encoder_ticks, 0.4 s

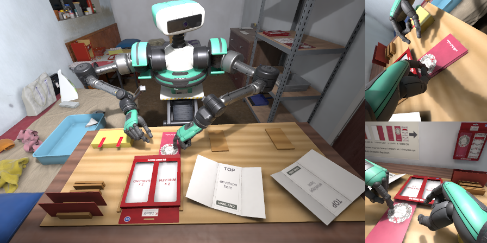R joints 72 80 -73 137 28 -37 101, 499 -136 76, 27 58 -77, 96 -13 24, 15, tips 15 26 125, 15 68 125, 7 44 74, -10 40 66, -22 39 59. L joints 96 37 -85 93 103 -62 -40, 531 27 42, 7 5 -100, 0 100 4, 0, tips 33 -78 95, 28 -100 125, 5 -40 64, -10 -37 59, -22 -38 54. Torso joints 173. Base. Camera 1010 29 542, -80 -3 -60, 0 100 -5
2867,2958,1213,3606,2363,1625,3192,15,15,26,125,15,68,125,7,44,74,-10,40,66,-22,39,59,3136,2472,1086,3104,3218,1346,1588,0,33,-78,95,28,-100,125,5,-40,64,-10,-37,59,-22,-38,54,173,0,0,2048

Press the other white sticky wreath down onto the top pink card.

3052,2858,1245,3447,2730,1359,2814,15,15,26,125,14,68,125,7,44,74,-10,40,66,-21,39,59,3123,2446,1079,3090,3200,1362,1598,0,33,-78,95,28,-110,122,5,-40,64,-10,-38,59,-22,-38,54,173,0,0,2048
